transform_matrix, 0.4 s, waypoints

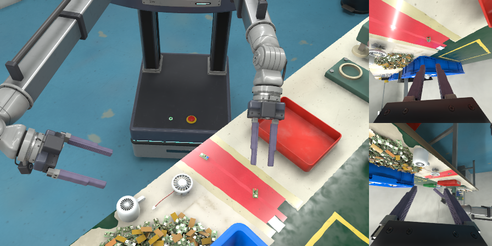R 864 -134 135, 0 88 -47, -100 0 0, 71. L 811 225 108, 81 -4 -59, 5 100 0, 28. Camera 1265 63 803, -63 -3 -78, -5 100 0
right matrix: 0.001 -1.000 -0.004 0.864 -0.471 -0.004 0.882 -0.134 -0.882 0.001 -0.471 0.135; gripper: 0.071
left matrix: -0.585 0.052 0.809 0.811 0.031 0.999 -0.042 0.225 -0.810 0.001 -0.586 0.108; gripper: 0.028

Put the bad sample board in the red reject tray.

right matrix: 0.001 -1.000 -0.004 0.864 -0.457 -0.004 0.889 -0.134 -0.889 0.001 -0.457 0.070
left matrix: -0.586 0.052 0.808 0.814 0.030 0.999 -0.043 0.225 -0.809 -0.001 -0.587 0.039
